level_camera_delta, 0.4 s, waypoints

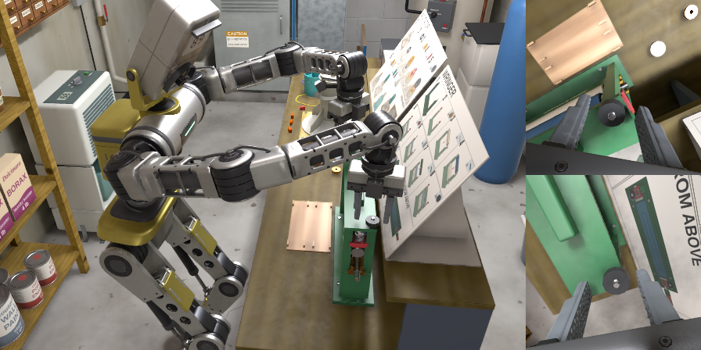R 211 685 832, 0 100 0, 96 0 -27, 50. L 203 688 1160, 0 100 0, 77 0 64, 50. Base. Camera 949, -2 57 82, 100 3 0

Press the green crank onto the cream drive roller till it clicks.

R435473536500486500500 L444509570500487500500 B500500500
